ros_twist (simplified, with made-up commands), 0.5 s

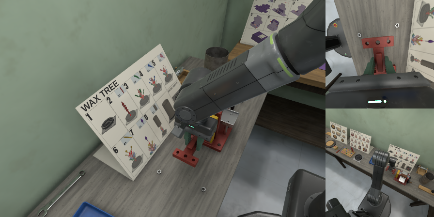R 470 -1 106, 0 0 -100, 100 0 0, 28. Camera 326 355 626, 42 -59 -69, -84 -54 -5

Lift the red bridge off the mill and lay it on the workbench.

twist: {linear: {x: 0.000, y: 0.014, z: -0.147}, angular: {x: -0.01, y: 0.00, z: 0.00}}
gripper: {position: 0.000}
